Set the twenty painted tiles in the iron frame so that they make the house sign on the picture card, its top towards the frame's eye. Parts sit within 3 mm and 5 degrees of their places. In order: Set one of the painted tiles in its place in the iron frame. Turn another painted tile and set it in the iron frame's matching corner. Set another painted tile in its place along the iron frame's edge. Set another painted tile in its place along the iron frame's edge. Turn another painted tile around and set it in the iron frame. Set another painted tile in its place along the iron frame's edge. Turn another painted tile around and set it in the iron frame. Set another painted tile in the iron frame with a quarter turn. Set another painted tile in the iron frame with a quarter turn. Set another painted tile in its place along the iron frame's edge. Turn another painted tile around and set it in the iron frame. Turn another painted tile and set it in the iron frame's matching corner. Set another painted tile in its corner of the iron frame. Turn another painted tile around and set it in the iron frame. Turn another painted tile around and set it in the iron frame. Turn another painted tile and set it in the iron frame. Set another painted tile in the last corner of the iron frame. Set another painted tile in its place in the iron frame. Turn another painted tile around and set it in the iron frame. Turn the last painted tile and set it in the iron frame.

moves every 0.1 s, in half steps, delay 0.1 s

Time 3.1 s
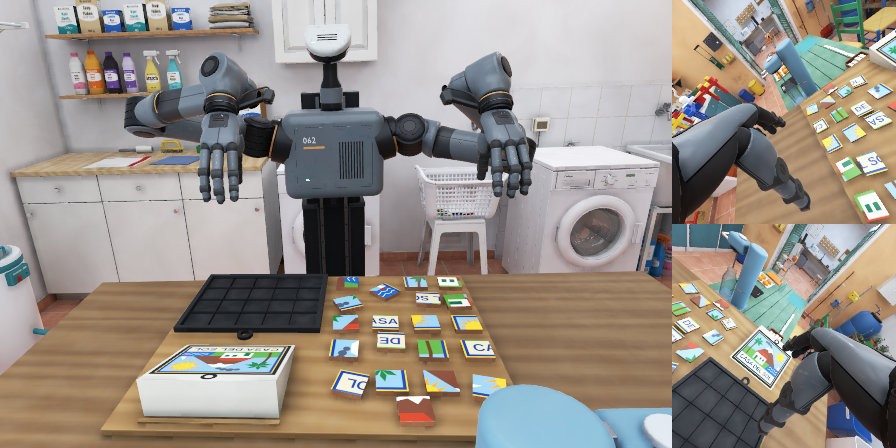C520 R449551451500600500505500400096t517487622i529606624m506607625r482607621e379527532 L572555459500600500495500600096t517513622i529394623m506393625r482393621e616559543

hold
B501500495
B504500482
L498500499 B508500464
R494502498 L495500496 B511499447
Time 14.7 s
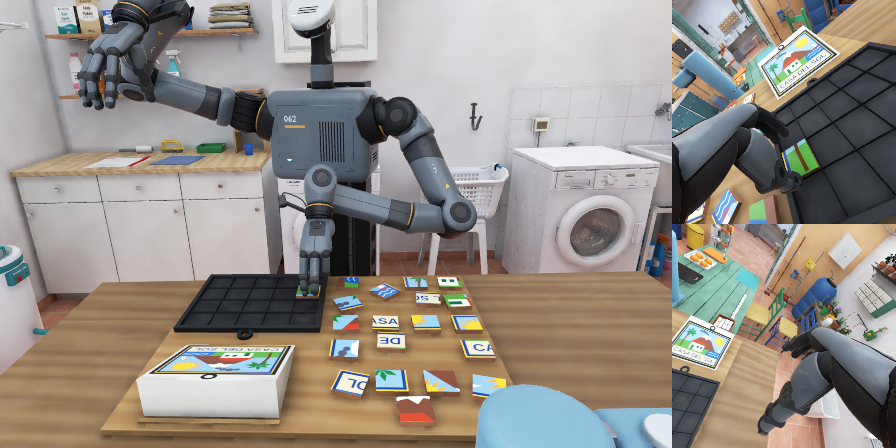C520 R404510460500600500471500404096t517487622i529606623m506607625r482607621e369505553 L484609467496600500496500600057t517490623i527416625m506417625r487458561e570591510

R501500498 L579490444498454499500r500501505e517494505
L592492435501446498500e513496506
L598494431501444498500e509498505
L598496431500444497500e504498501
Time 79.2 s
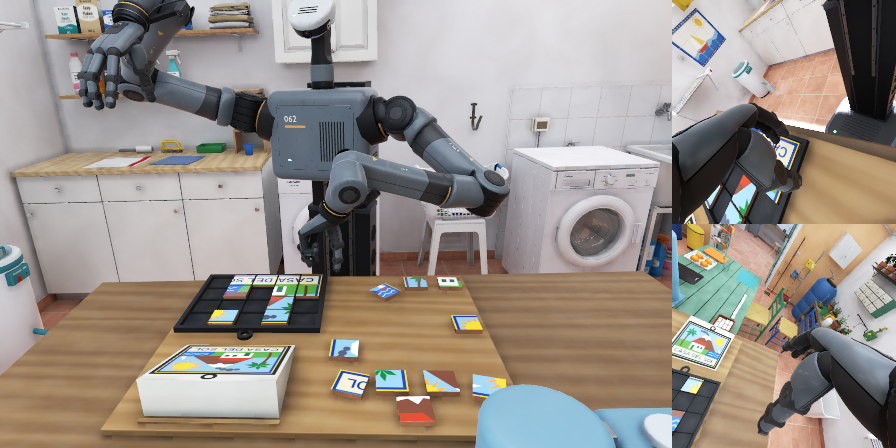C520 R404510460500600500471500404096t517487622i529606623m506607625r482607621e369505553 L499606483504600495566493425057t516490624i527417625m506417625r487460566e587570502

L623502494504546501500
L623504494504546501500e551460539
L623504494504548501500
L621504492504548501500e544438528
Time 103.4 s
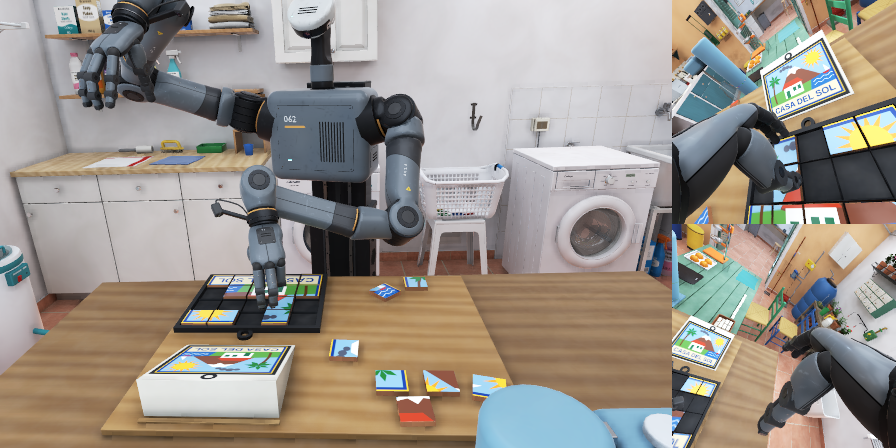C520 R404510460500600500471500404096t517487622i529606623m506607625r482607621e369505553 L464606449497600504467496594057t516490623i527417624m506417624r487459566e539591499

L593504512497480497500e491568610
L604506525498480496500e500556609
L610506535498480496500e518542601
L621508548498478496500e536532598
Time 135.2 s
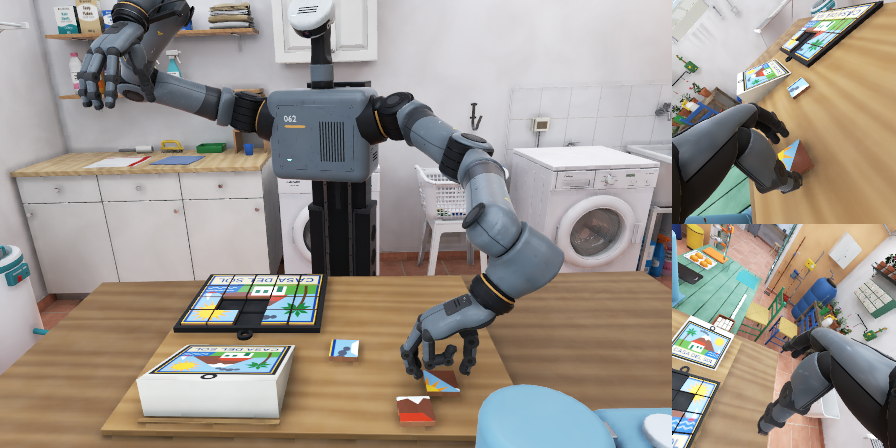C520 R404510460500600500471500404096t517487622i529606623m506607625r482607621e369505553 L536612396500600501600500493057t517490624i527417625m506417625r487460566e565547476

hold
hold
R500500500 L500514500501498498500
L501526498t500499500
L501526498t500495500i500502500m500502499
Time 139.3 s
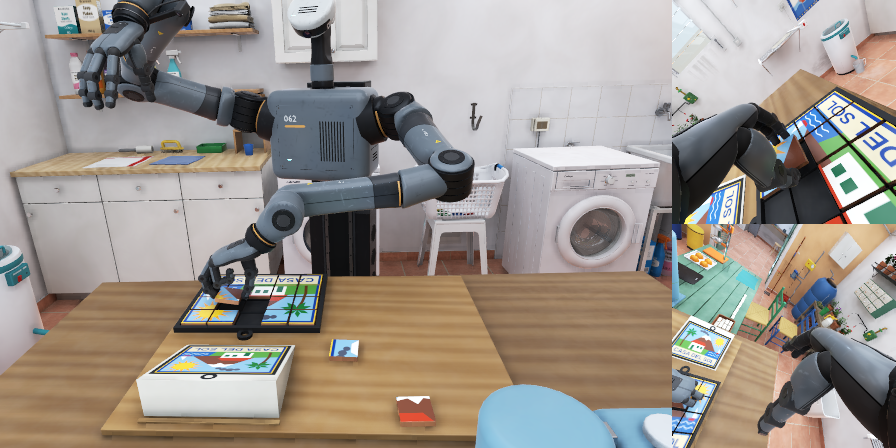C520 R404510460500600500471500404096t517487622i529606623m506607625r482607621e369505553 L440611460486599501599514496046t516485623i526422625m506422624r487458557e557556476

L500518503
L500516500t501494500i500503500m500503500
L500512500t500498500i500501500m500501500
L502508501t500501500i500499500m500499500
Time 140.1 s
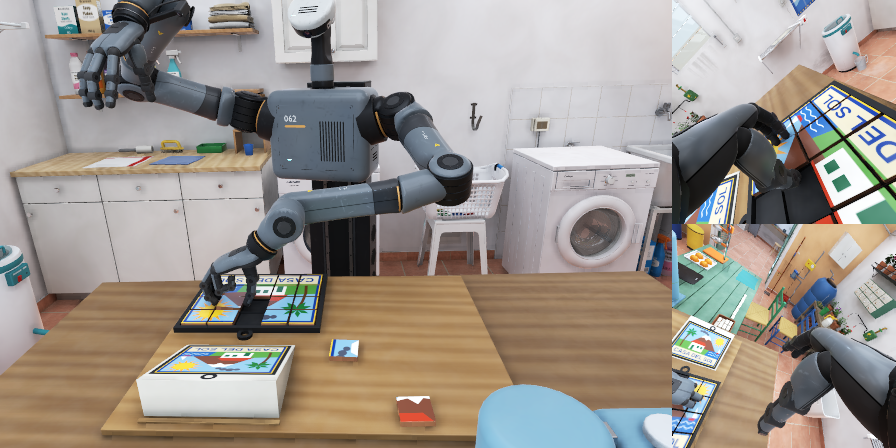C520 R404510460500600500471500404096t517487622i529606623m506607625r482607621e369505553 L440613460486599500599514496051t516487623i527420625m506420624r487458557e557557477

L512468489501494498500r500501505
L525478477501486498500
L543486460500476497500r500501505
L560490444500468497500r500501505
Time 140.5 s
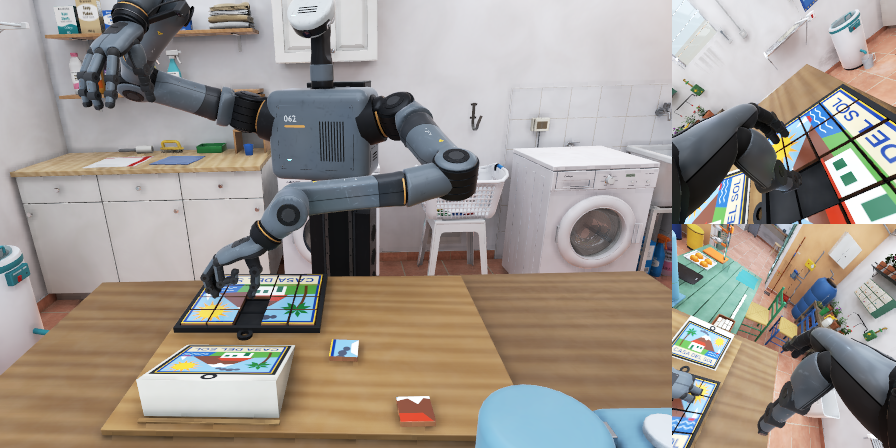C520 R404510460500600500471500404096t517487622i529606623m506607625r482607621e369505553 L445608455488599499599512507056t516489623i527417625m506417624r487459562e562555477

L578492430500458497500r500501504
L590494419501452496500r500500503
L594492415501450496500r500500502
L594486412501450496500
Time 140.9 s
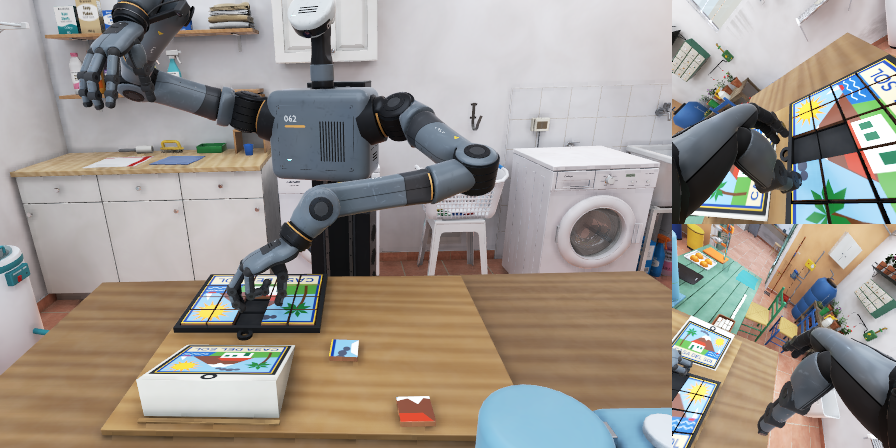C520 R404510460500600500471500404096t517487622i529606623m506607625r482607621e369505553 L464606438491600496591510540056t516490623i527417625m506417624r487460566e573554482

R500500500 L594488412501448496500e536484516
L591492412503448497500e529484512
L594496412503450497500
L594498412504450495500
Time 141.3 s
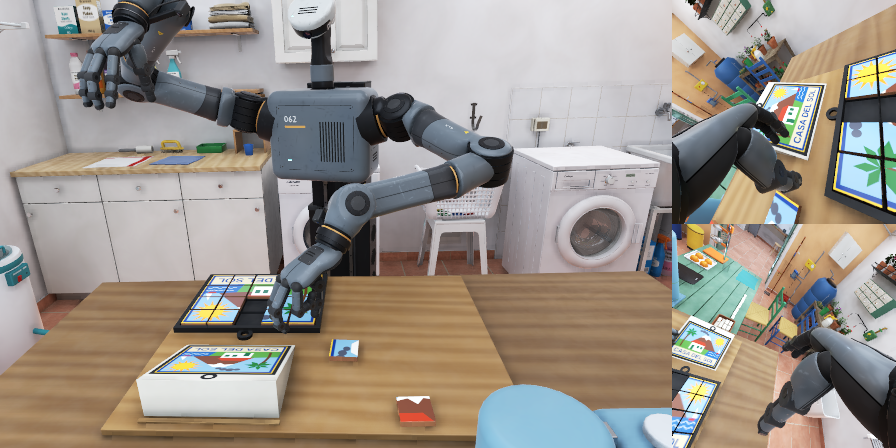C520 R404510460500600500471500404096t517487622i529606623m506607625r482607621e369506552 L484604419495600496570507571056t516490623i527417625m506417624r487460567e580551485

L592502413504448495500
L592504413503448497500
R499500502 L594514412503448497500
L592522413503450497500
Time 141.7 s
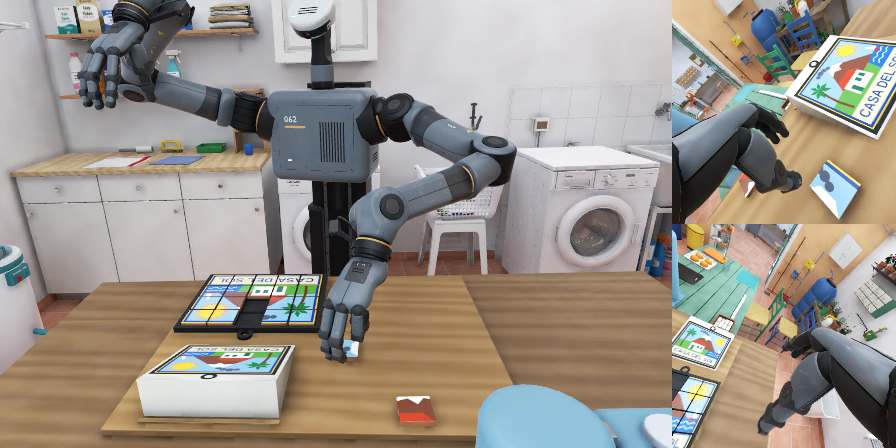C520 R404510460500600500471500404096t517487622i529606623m506607625r482607621e369506553 L504606399498600498537503593056t516490623i527417625m506417624r487460567e580551485

L583520421503456497500e478502486
L571514432501460498500
R500500500 L556510448501468498500
R500500500 L540510463501478498500
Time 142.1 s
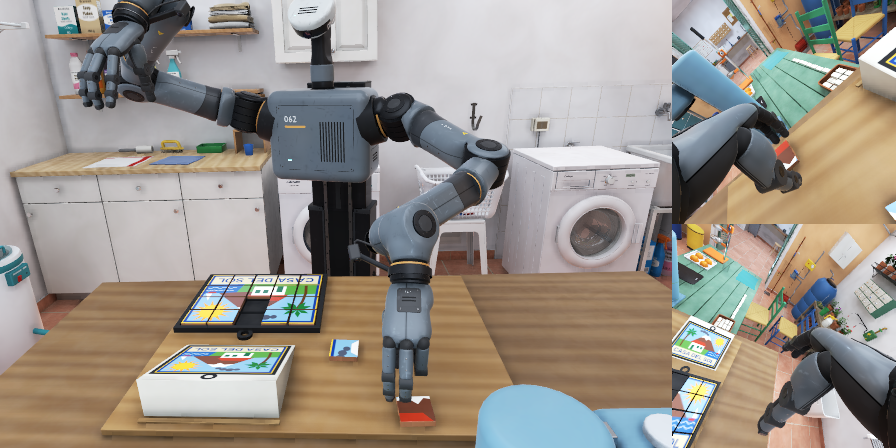C520 R404510460500600500471500404096t517487622i529606623m506607625r482607621e369505553 L521609384500600500507500600056t516490623i527417625m506417624r487460567e576552483

L524510476500486500500
L513514488500492500500
L504512495
L500506500
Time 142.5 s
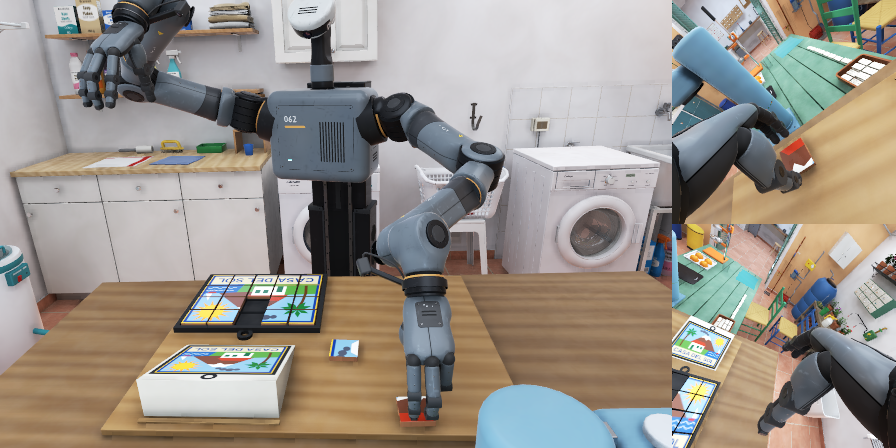C520 R404510460500600500471500404096t517487622i529606623m506607625r482607621e369505552 L524612381499600501500499600056t516490623i527417625m506417624r487460567e573553482

L500502500
hold
hold
hold
L499512502498500499500
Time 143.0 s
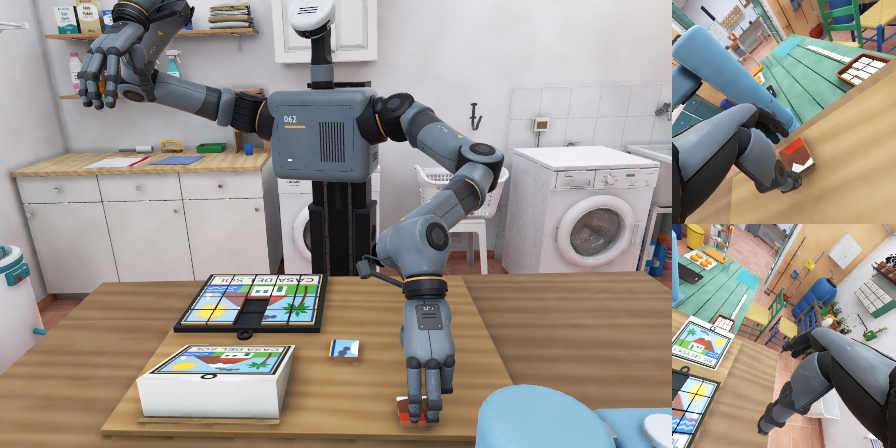C520 R404510460500600500471500404096t517487622i529606623m506607625r482607621e369505552 L524612381500600501501499600056t516490623i527417625m506417624r487460567e573554482

L497524500497500500500t501499500
L497528500t501495500i500502500m500502500r500500499
L498520499t500498500r500500499
L500512500t500495500i500505500m500505500r500500501
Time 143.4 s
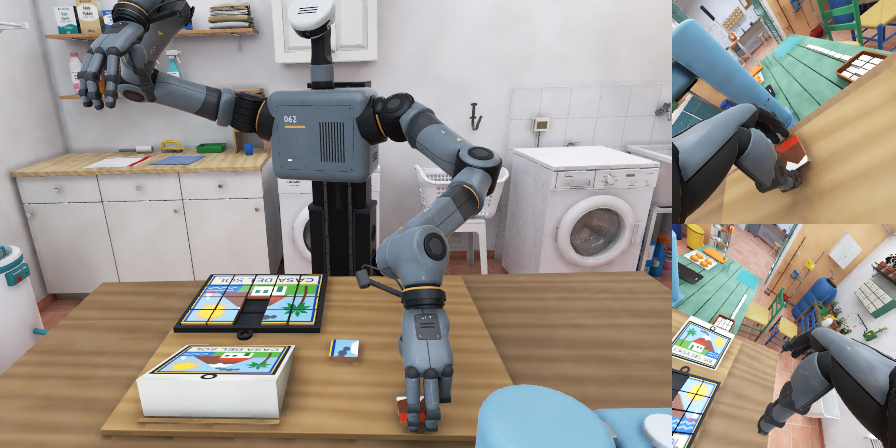C520 R404510460500600500471500404096t517487622i529606623m506607625r482607621e369505552 L524617380500600499500501600052t517487623i527418625m506418624r487460566e572556482

Lt500496500i500505500m500505500r500500501
Li500505500m500505500
L498504499t500501500i500501500m500501500
L501490498t500496500i500501500m500501500r500500499
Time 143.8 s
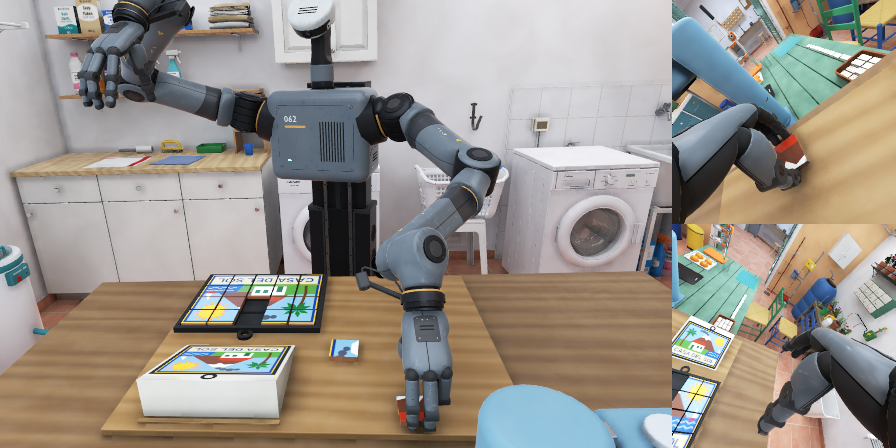C520 R404510460500600500471500404096t517487622i529606623m506607625r482607621e369505552 L523617381500600500501500600048t516487624i526422625m506422625r487460567e572556482

L500474503500502500500t501491499i500503499m500502499r500500497
L492460509497512500500
L480458523497524500500i500504499m500504499r500500497
L468468536497542500500i500505500r500500497
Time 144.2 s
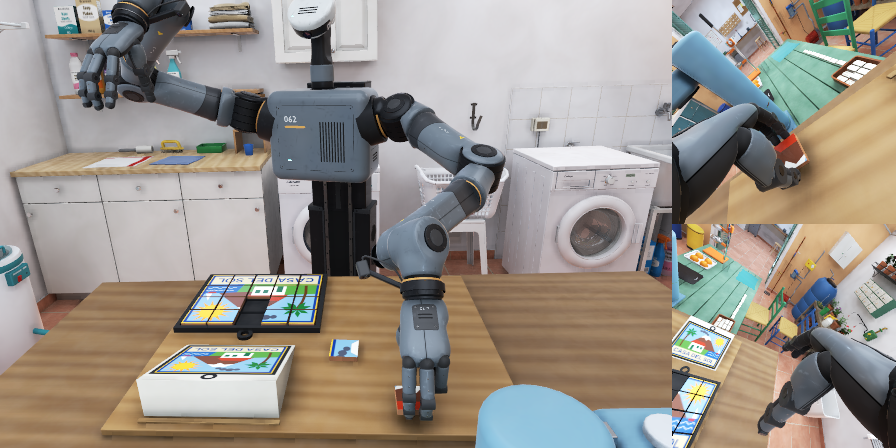C520 R404510460500600500471500404096t517487622i529606623m506607625r482607621e369506552 L522610383499600498510502600046t517485623i526422624m506422624r487460564e575553483

L455482548499558502500r500500497
L444490560499574502500r500500497e531474514
L435492571497586500500e525470508
L430492577497590503500r500500497
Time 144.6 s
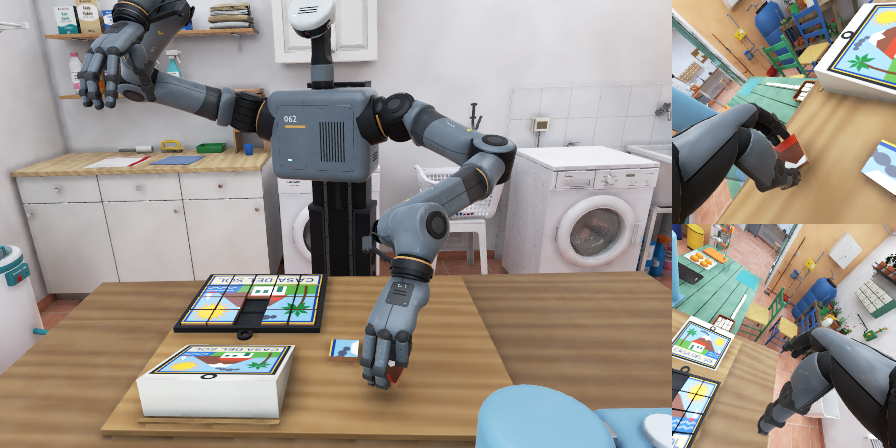C520 R404510460500600500471500404096t517487622i529606623m506607625r482607621e369505552 L510608395498600497559503581046t517485623i526423625m506422624r487460560e582548486

L428492578499590504500
L427492577499592504500
L424494577499594504500r500499498
L426496578500594503500
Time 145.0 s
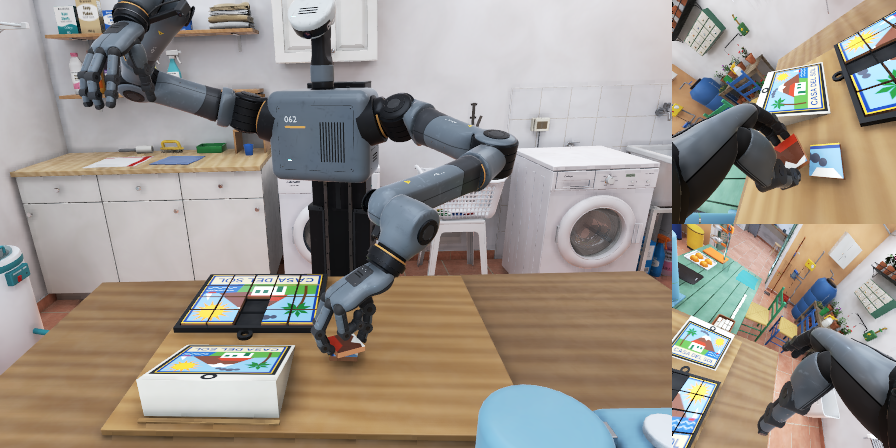C520 R404510460500600500471500404096t517487622i529606623m506607625r482607621e369506552 L495606412494600498596506526046t517485623i526423625m506422624r487459558e579548484

L426498578502592504500
R499500502 L426498578502592504500r500498499
L426498578503594503500e413512466
L424500580503594503500e400506465
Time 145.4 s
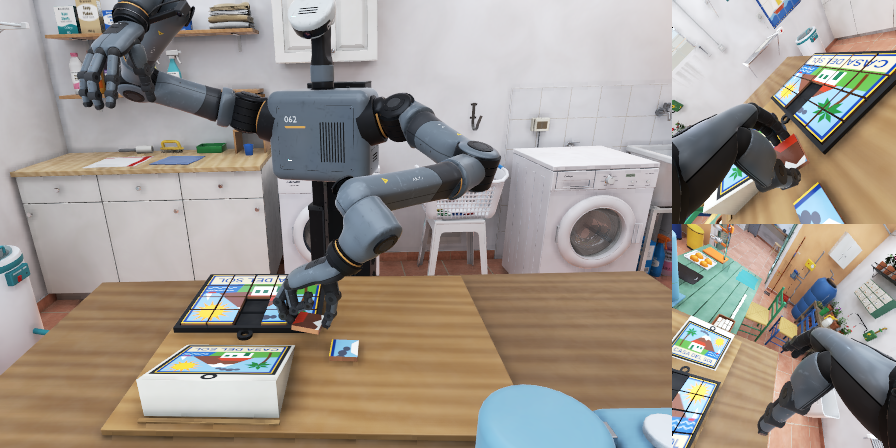C520 R404510460500600500471500404096t517487622i529606623m506607625r482607621e369505553 L480606429492600503590509458046t517485623i526423625m506422624r486457556e565552477

L424502580506594502500e389504472
L424504580504592501500e381502478
L426504578504590501500e377496488
L435504571504582501500
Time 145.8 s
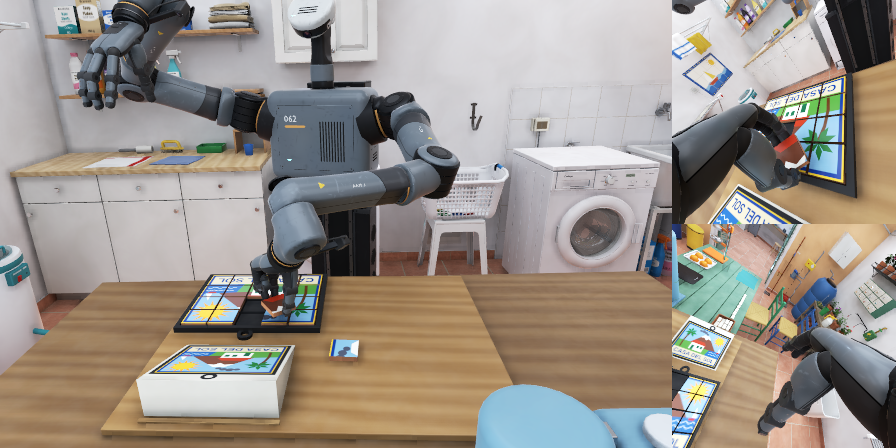C520 R404510460500600500471500404096t517487622i529606623m506607625r482607621e369505553 L464607446495599511543512410046t517485623i526423625m506422624r486457556e540553473

L446504562503572500500
L458506548501556498500
R503500500 L468508536501540498500
L482510521500524500500
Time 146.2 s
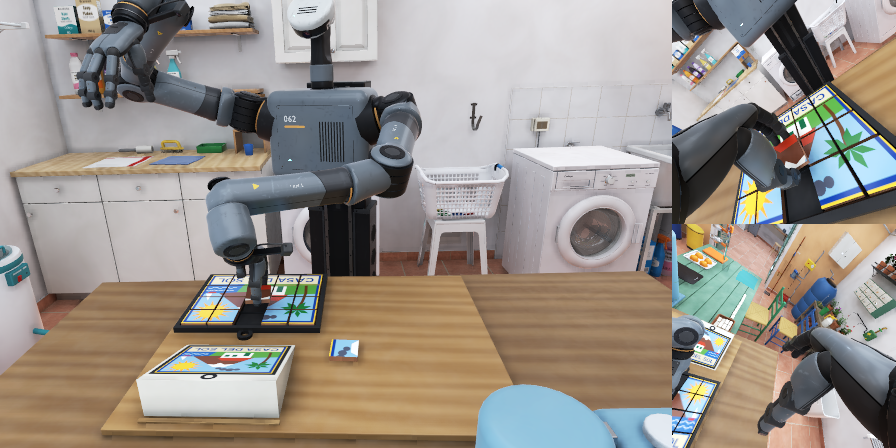C520 R404510460500600500471500404096t517487622i529606623m506607625r482607621e369505553 L454608457500599514501514401046t517485623i526423625m506422624r486457556e521552475

L489512512500514500500
hold
hold
hold
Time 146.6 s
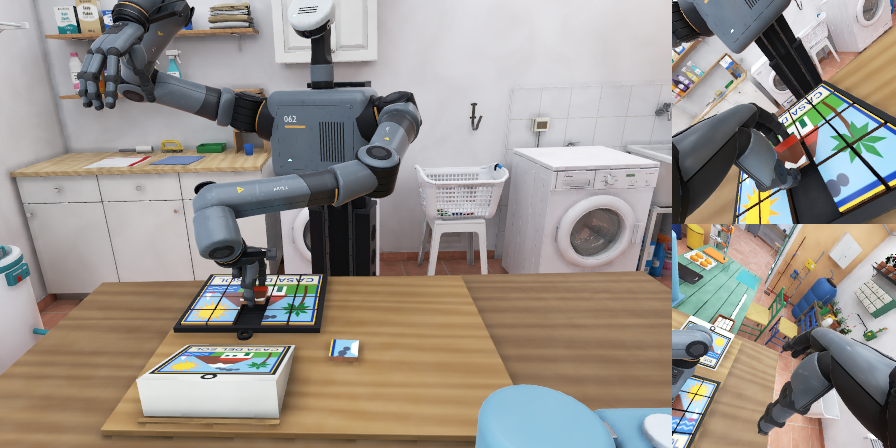C520 R404510460500600500471500404096t517487622i529606623m506607625r482607621e369505552 L453610458501599514495514401046t517485623i526423625m506422624r486457556e518552476

L500500500
R499498502 L499500502
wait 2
R502500501
L501500498
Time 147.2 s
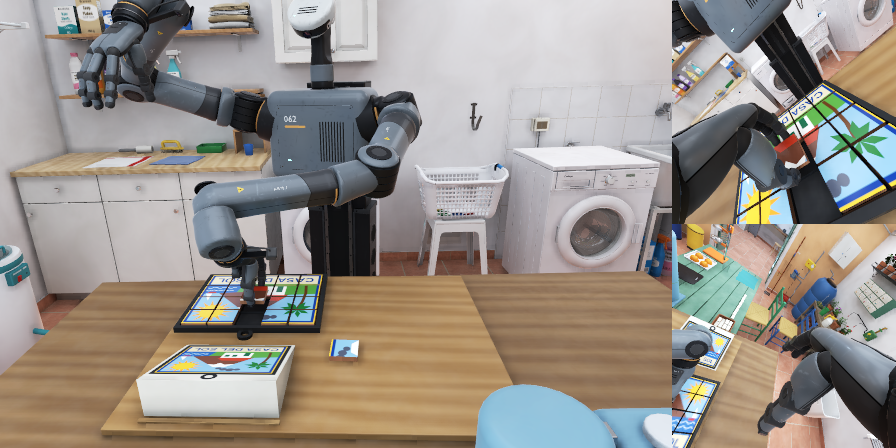C520 R404510460500600500471500404096t517487622i529606623m506607625r482607621e369505553 L453610458501599514495514401046t517485623i526423625m506422624r486457556e518552476

L501506498
L501512498
L501518498500502500500
L500518500t500494500i500503500m500503500
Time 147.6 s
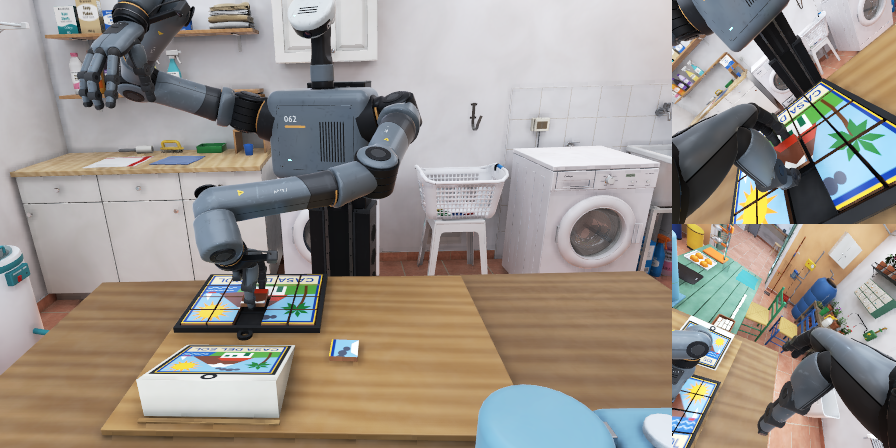C520 R404510460500600500471500404096t517487622i529606623m506607625r482607621e369505553 L453612458501599514494514401046t517485623i526423625m506422624r486457556e517553476

L500514500t500498500i500501500m500501500
L500508500t500501500i500499500m500499500
Lt500501500
R501500498 L501498498t500502500i500498500m500498500
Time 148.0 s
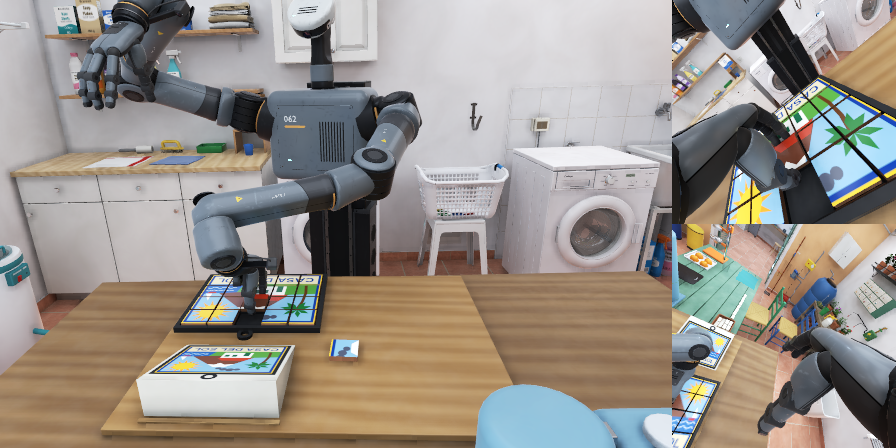C520 R404510460500600500471500404096t517487622i529606623m506607625r482607621e369505553 L453614458501599514494514401049t517487624i526422625m506422624r486457556e516554477

R501500498 L500482500t500502500i500497500m500497500
L501466498500498500500t500503500i500495500m500496500r500501502
L511468491497490500500r500501505
L523478483497478500500m500498500r500501505e547490483
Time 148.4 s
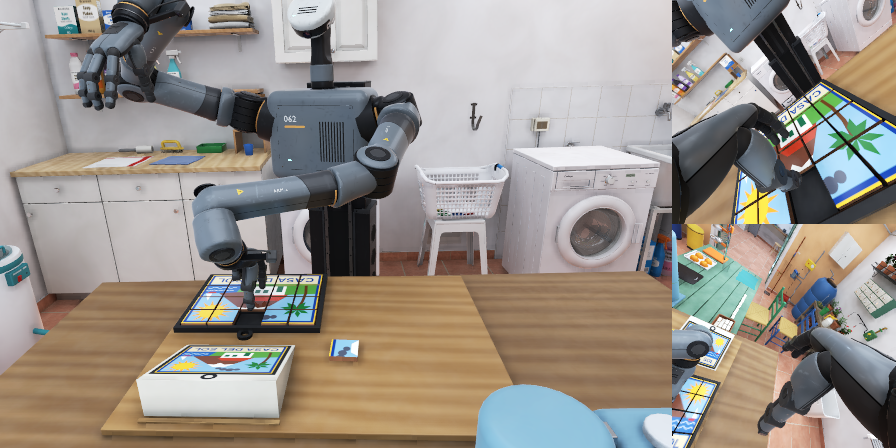C520 R404510460500600500471500404096t517487622i529606623m506607625r482607621e369505552 L453609457501599513497513401056t516489624i527417625m506418624r487458558e520552475

L539484471497464500500r500501505
L554488457497452500500r500501505
L569492443496438499500r500501505
L579496434496428499500
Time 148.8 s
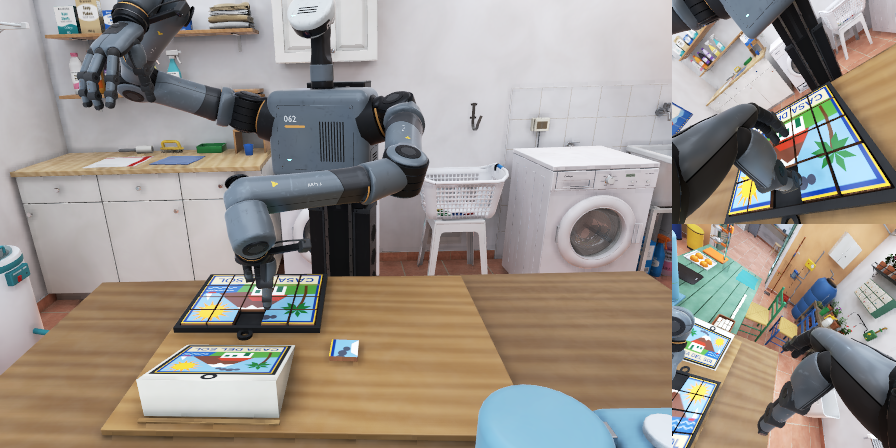C520 R404510460500600500471500404096t517487622i529606623m506607625r482607621e369505552 L464607448498599510532510406057t516490624i527416625m506417624r487459565e538552472

L582498431494424498500
L581500432495424496500e606492516
L578502433495424496500e596488521
R497500503 L578504433495426496500e587488526
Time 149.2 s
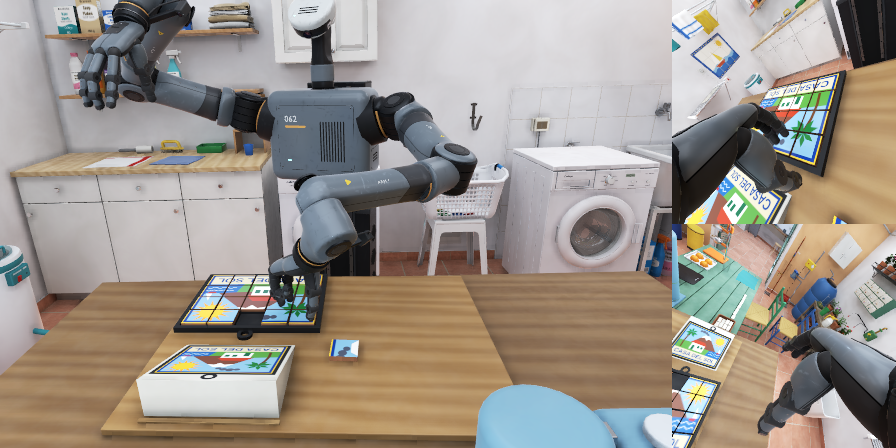C520 R405510460500600500471500404096t517487622i529606623m506607625r482607621e369506552 L482607433496600504578505438057t516490624i527416625m506417624r487459566e561551476

L573506439497432495500
L563508449498440496500
L548512460498454496500
L536514468498466496500
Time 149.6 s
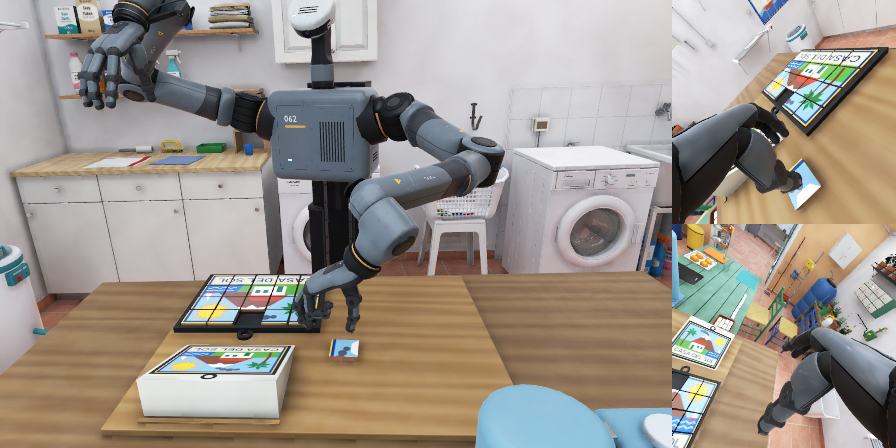C520 R404510460500600500471500404096t517487622i529606623m506607625r482607621e369505553 L495609422499600501598502479057t516490624i527416625m506417624r487459566e574550481

R498500499 L521516482498480499500
L511518491498490499500
L503512497500496500500
L501506498
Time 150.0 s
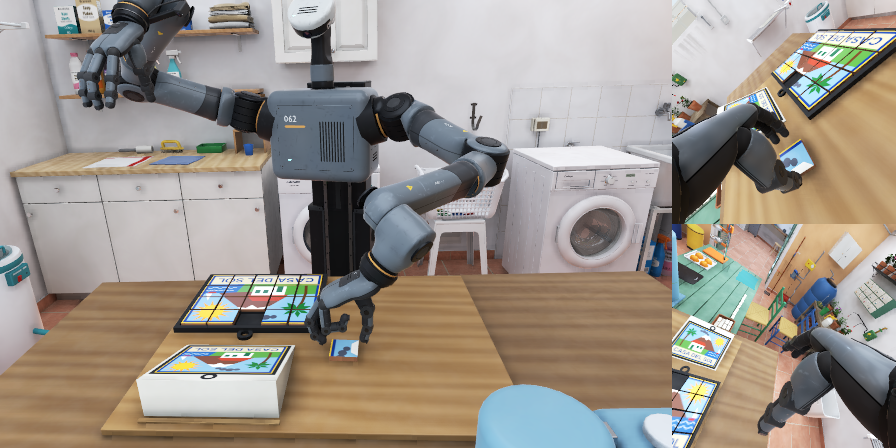C520 R404510460500600500471500404096t517487622i529606623m506607625r482607621e369505553 L498612419499600501599501489057t516490624i527416625m506417624r487459566e575550482

L500502500
L502502501
R503500500
hold
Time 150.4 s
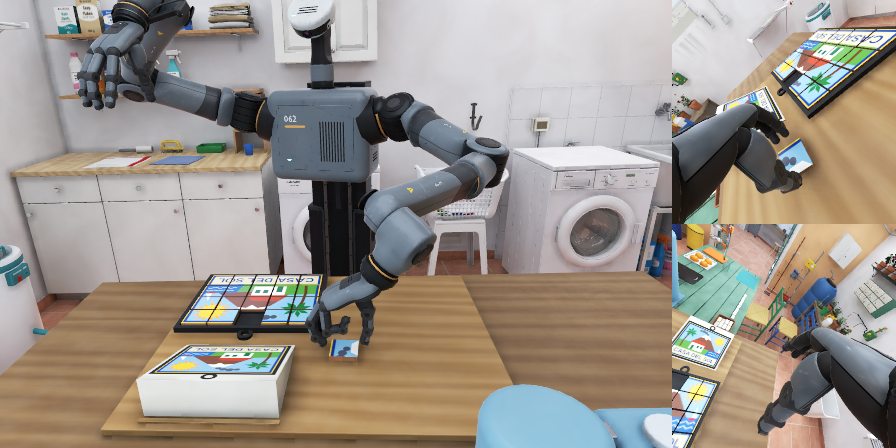C520 R404510460500600500471500404096t517487622i529606623m506607625r482607621e369505553 L499612419499600501599501489057t516490624i527416625m506417624r487459566e575551482

L500500500
L500510500
L500522503t500498500i500502500m500501500
L500526503t501496500m500502500
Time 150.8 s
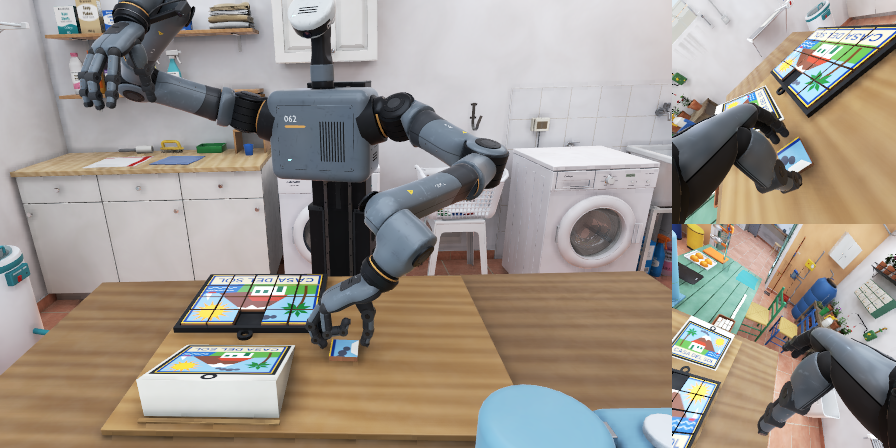C520 R405510460500600500471500404096t517487622i529606623m506607625r482607621e369505552 L499615419499600501599501489056t516490624i527417625m506417624r487459566e575552482

L500520500t500498500
L500512500t500495500i500505500m500505500
hold
Li500505500m500505500
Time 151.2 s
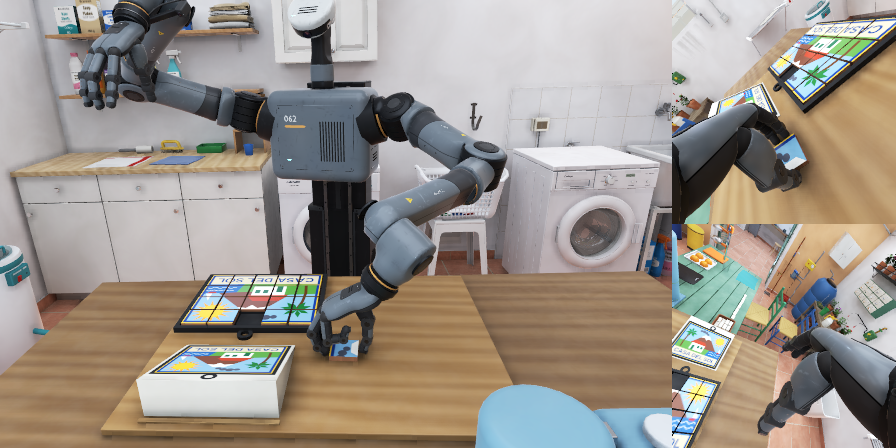C520 R405510460500600500471500404096t517487622i529606623m506607625r482607621e369505552 L499617419500600501599501489049t517487624i526421625m506422624r487459566e574553482

R498500499 L497502500t500501500i500504500
L497490500t501496500i500501500m500501500
L497474500500500500500t501491499i500502499m500501499r500500497
L489456506500490500500
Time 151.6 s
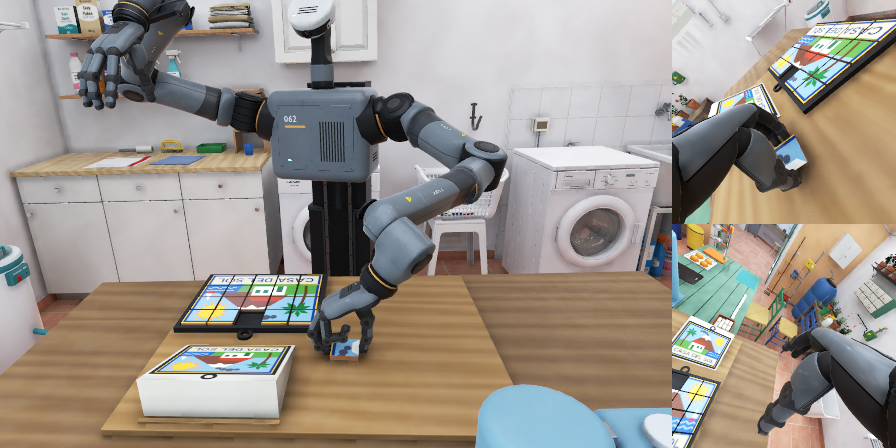C520 R404510460500600500471500404096t517487622i529606623m506607625r482607621e369505552 L498615419500600501599500489047t517486624i526423625m506423624r487459566e575552482

L478452513500478500500t500491499i500504499m500504499r500500497e520468502
L465464522501464498500i500505500r500500497e523472507
L452482527500450497500r500500497
L441492534500440497500r500500497
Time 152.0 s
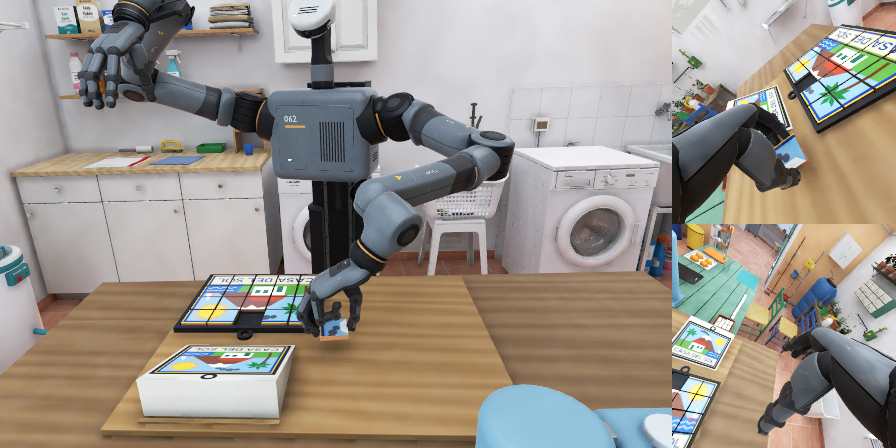C520 R404510460500600500471500404096t517487622i529606623m506607625r482607621e369505552 L491608423501600501599498515046t517485623i526422625m506422624r487459561e579547484

L433494540501434498500e501530508
L425496543501428498500r500499497e481572510
L421498545501422498500e457576500
L418498545501416498500
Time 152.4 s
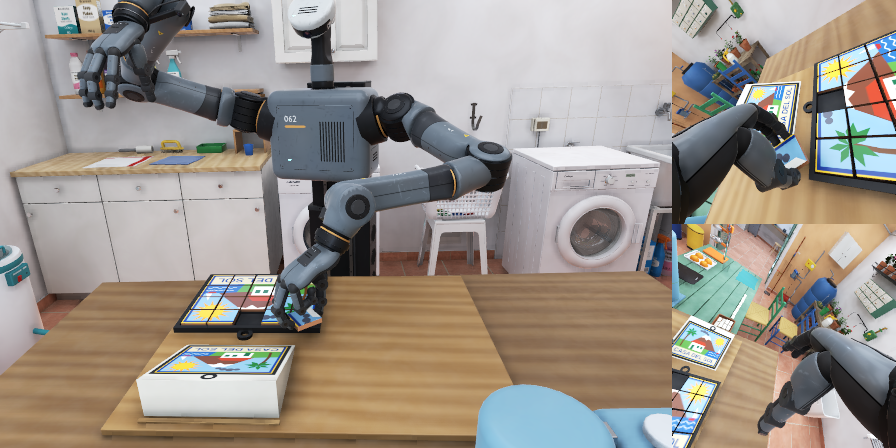C520 R405510460500600500471500404096t517487622i529606623m506607625r482607621e369505552 L476606432502600503577496563046t516485623i526423625m506422624r487458558e575557484

L415500545501416498500r500499498
L419502543501422498500
L429506539501430498500
L445510532501442498500
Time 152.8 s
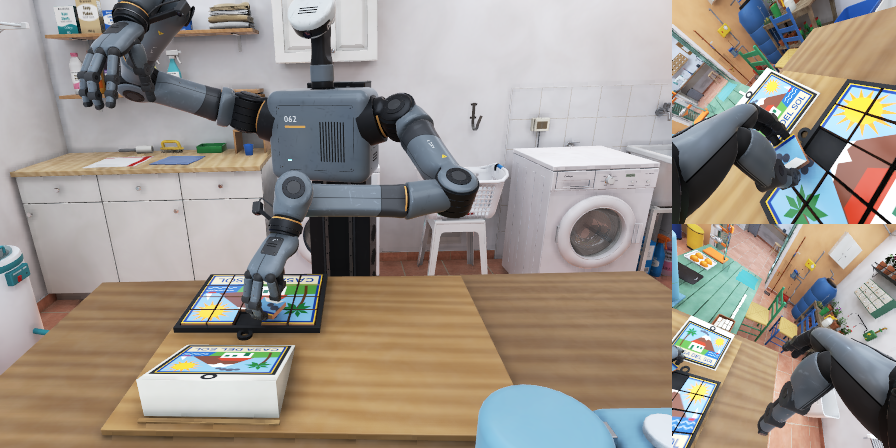C520 R404510460500600500471500404096t517487622i529606623m506607625r482607621e369505552 L457607442500600505525495597046t516485623i526423625m506422624r486458556e556568481

L459512525501456498500e429510493
L474514517501472498500e453498493
L486516509501484498500
L495514503500492500500
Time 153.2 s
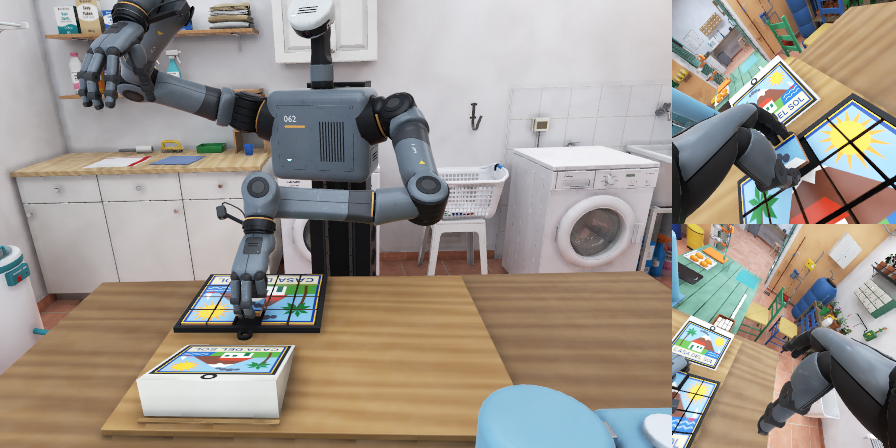C520 R404510460500600500471500404096t517487622i529606623m506607625r482607621e369505552 L452609445499600506506494600046t516485623i526423625m506422624r486457556e544570481

hold
hold
hold
hold
L499504502500500497500
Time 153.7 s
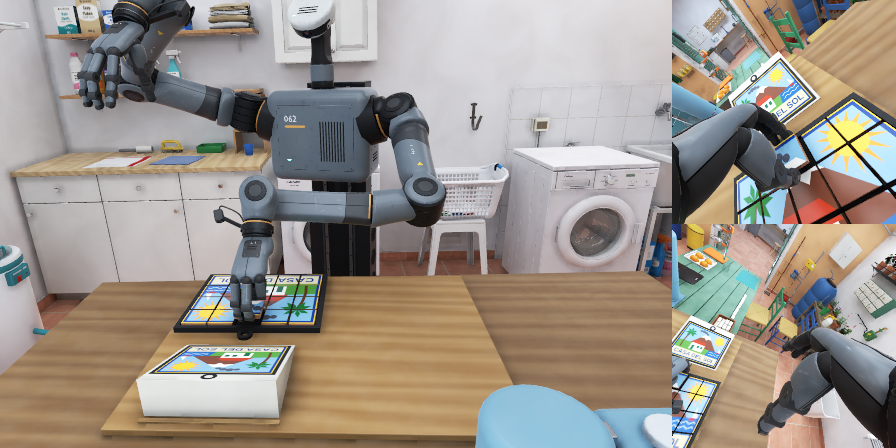C520 R404510460500600500471500404096t517487622i529606623m506607625r482607621e369505552 L452610445499600506505494600046t516485623i526423625m506422624r486457556e544571481

L496510502
L497512500
L500510500500498500500t501495500i500504500m500503500
L500506500t500498500i500501500m500501500
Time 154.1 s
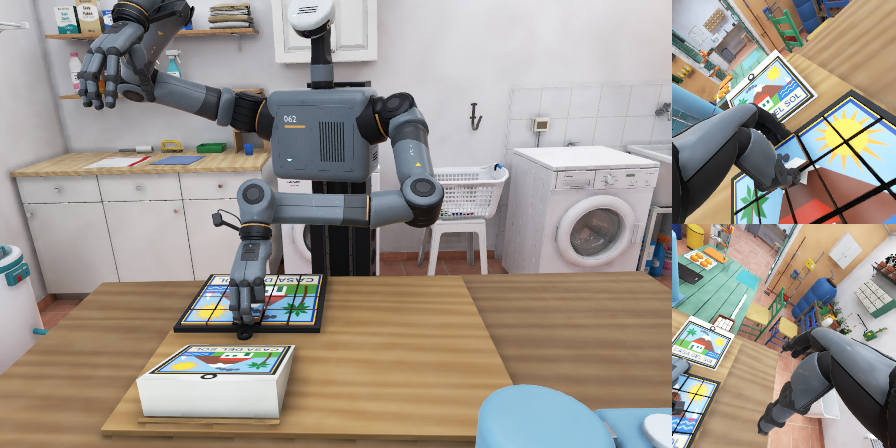C520 R404510460500600500471500404096t517487622i529606623m506607625r482607621e369505552 L452613445500600506504494600046t517485623i526423625m506422624r486457556e543571481

L500504500t500501500i500499500m500499500
Lt500501500i500498500m500498500
Lt500501500i500498500m500498500
L500502500t500502500i500497500m500497500
